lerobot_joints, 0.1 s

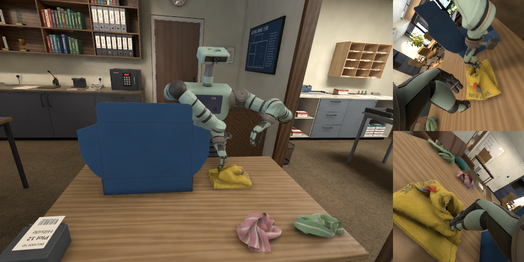R joints 113 24 -115 102 -143 69 -78, 489 19 63, 0 0 -100, 100 0 0, 0, tips 12 36 105, 20 38 104, 3 43 108. L joints 53 62 -27 112 112 -90 18, 486 187 193, 0 0 -100, -50 86 0, 29, tips 12 -19 105, 18 -60 105, 3 -60 105. Torso joints 228. Base. Camera 1314 -241 566, -93 14 -35, 13 99 5
{"right_j1.pos": 113.4, "right_j2.pos": 24.0, "right_j3.pos": -115.5, "right_j4.pos": 102.3, "right_j5.pos": -143.1, "right_j6.pos": 68.5, "right_j7.pos": -78.3, "right_grip.pos": 0, "right_thumb_x.pos": 12.3, "right_thumb_y.pos": 36.0, "right_thumb_z.pos": 105.5, "right_index_x.pos": 20.2, "right_index_y.pos": 38.1, "right_index_z.pos": 104.2, "right_middle_x.pos": 2.7, "right_middle_y.pos": 43.3, "right_middle_z.pos": 107.6, "left_j1.pos": 52.7, "left_j2.pos": 61.8, "left_j3.pos": -26.6, "left_j4.pos": 111.8, "left_j5.pos": 111.9, "left_j6.pos": -89.6, "left_j7.pos": 17.8, "left_grip.pos": 35, "left_thumb_x.pos": 12.4, "left_thumb_y.pos": -18.8, "left_thumb_z.pos": 104.6, "left_index_x.pos": 17.9, "left_index_y.pos": -60.1, "left_index_z.pos": 105.1, "left_middle_x.pos": 3.3, "left_middle_y.pos": -59.8, "left_middle_z.pos": 105.3, "t1.pos": 228.4, "forward.pos": 0.0, "left.pos": 0.0, "turn_left.pos": 0.0}

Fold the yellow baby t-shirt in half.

{"right_j1.pos": 113.7, "right_j2.pos": 25.4, "right_j3.pos": -116.2, "right_j4.pos": 105.4, "right_j5.pos": -144.5, "right_j6.pos": 69.3, "right_j7.pos": -76.8, "right_grip.pos": 0, "right_thumb_x.pos": 14.4, "right_thumb_y.pos": 57.4, "right_thumb_z.pos": 97.6, "right_index_x.pos": 16.7, "right_index_y.pos": 30.8, "right_index_z.pos": 101.0, "right_middle_x.pos": 4.2, "right_middle_y.pos": 32.1, "right_middle_z.pos": 101.5, "left_j1.pos": 52.7, "left_j2.pos": 61.8, "left_j3.pos": -26.6, "left_j4.pos": 111.8, "left_j5.pos": 111.9, "left_j6.pos": -89.6, "left_j7.pos": 17.8, "left_grip.pos": 35, "left_thumb_x.pos": 12.3, "left_thumb_y.pos": -18.1, "left_thumb_z.pos": 104.7, "left_index_x.pos": 17.9, "left_index_y.pos": -60.6, "left_index_z.pos": 105.1, "left_middle_x.pos": 3.5, "left_middle_y.pos": -60.7, "left_middle_z.pos": 104.9, "t1.pos": 228.4, "forward.pos": -0.1, "left.pos": 0.0, "turn_left.pos": 0.0}
